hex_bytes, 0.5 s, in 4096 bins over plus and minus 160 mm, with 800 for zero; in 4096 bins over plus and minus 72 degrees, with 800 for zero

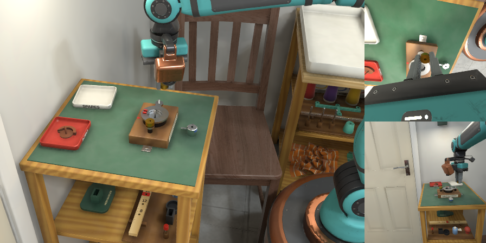R -29 580 920, 0 100 0, 98 -1 19, 20. Camera 1523, 2 61 79, 100 -3 0

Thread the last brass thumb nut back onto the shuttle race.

7907528E48017F84C4FFF
